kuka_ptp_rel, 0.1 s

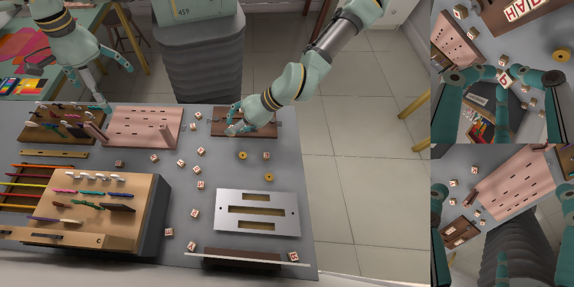R joints 116 59 -93 122 -111 123 12, 380 -280 280, 0 0 -100, -99 -17 0, 142, tips 0 -82 147, 71 41 147, -71 41 147. L joints 107 29 -131 100 -42 41 90, 468 37 113, -15 -60 -78, 24 75 -62, 24, tips 0 20 147, 15 -9 145, -19 -11 146. Torso joints 346. Base. Camera 812 -42 640, -49 3 -87, 18 98 -7

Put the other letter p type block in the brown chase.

L: PTP_REL {A1 -0.78, A2 1.68, A3 0.38, A4 0.56, A5 -2.14, A6 0.86, A7 9.54}
L: GRIP(22.8)
L: SET_thumb({thumb_x 0.0, thumb_y 1.0, thumb_z 0.0})
L: SET_middle({middle_x -0.4, middle_y -1.1, middle_z 0.1})
